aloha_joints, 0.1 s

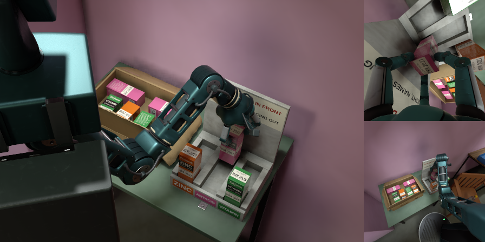R joints 63 25 102 -22 -86 -143, 275 -460 969, 12 -12 -98, 25 96 -9, 50, tips 0 -34 152, 28 16 152, -30 17 152. Torso joints 722. Camera -525 -99 2002, 63 -17 -76, -22 -97 3
[1.103, 0.438, 1.772, -0.392, -1.499, -2.489, 0.34, 0.000, -0.034, 0.152, 0.028, 0.016, 0.152, -0.030, 0.017, 0.152, 0.722]

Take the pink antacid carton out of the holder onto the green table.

[1.088, 0.430, 1.806, -0.396, -1.525, -2.482, 0.24, 0.000, -0.022, 0.149, 0.016, 0.009, 0.148, -0.016, 0.008, 0.148, 0.722]
